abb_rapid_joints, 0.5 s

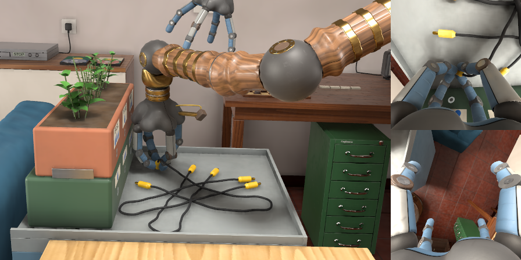R joints 62 83 -85 113 69 -87 152, 713 -341 289, 32 -5 -95, -22 -98 -2, 195, tips 0 -110 179, 109 0 179, 0 109 179, -109 0 179. L joints 28 61 -85 76 66 -82 0, 753 66 27, -1 -13 -99, -67 74 -9, 12, tips 0 18 176, 9 1 172, 3 -14 175, -18 -3 176. Torso joints 361. Camera 495 1308 510, 13 -95 -30, -99 -14 3
T_ROB_R: MoveAbsJ [62.3,83.5,-85.0,113.3,69.5,-87.2,152.5], vmax, fine, tool0;
T_ROB_R: g_MoveTo 195.4;
T_ROB_R: Set_thumb [0.0,-109.6,178.9];
T_ROB_R: Set_index [109.4,0.0,179.0];
T_ROB_R: Set_middle [0.0,109.4,179.0];
T_ROB_R: Set_ring [-109.4,0.0,179.0];
T_ROB_L: MoveAbsJ [27.5,61.1,-84.8,76.4,65.8,-82.3,-0.3], vmax, fine, tool0;
T_ROB_L: g_MoveTo 12.4;
T_ROB_L: Set_thumb [0.0,17.8,176.4];
T_ROB_L: Set_index [9.0,0.8,171.6];
T_ROB_L: Set_middle [2.6,-14.2,175.0];
T_ROB_L: Set_ring [-17.9,-2.6,175.5];
Set_torso [361.0];

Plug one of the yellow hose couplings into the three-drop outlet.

T_ROB_R: MoveAbsJ [62.3,83.5,-85.0,113.4,69.5,-87.2,152.5], vmax, fine, tool0;
T_ROB_L: MoveAbsJ [29.4,61.5,-85.4,82.6,62.2,-82.0,10.9], vmax, fine, tool0;
T_ROB_L: g_MoveTo 0.1;
T_ROB_L: Set_thumb [0.0,4.7,168.4];
T_ROB_L: Set_index [-4.2,-0.5,162.9];
T_ROB_L: Set_middle [-1.9,4.3,162.8];
T_ROB_L: Set_ring [5.9,0.4,160.6];
